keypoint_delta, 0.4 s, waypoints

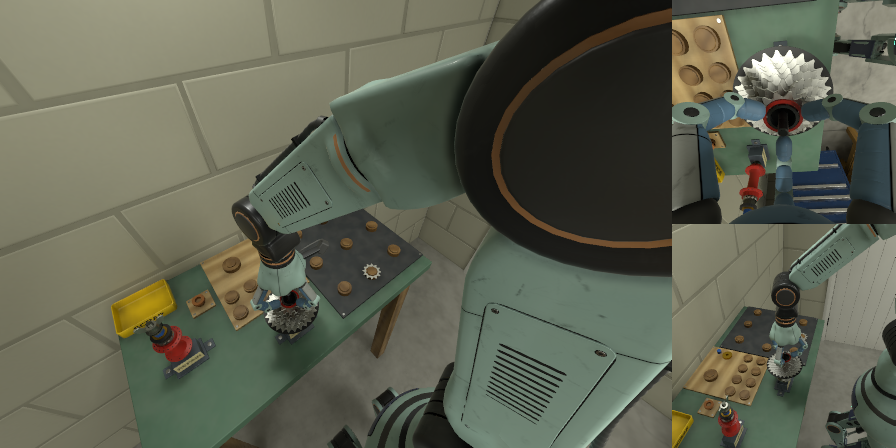R -100 506 272, 0 100 -1, 7 -1 -100, 40, tips 0 -28 132, 24 14 132, -24 14 132. Base. Camera 645, 0 71 70, 100 0 0

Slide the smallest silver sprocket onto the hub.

R514467511502499515499499487t500494503i506504504m494503504 B500500500
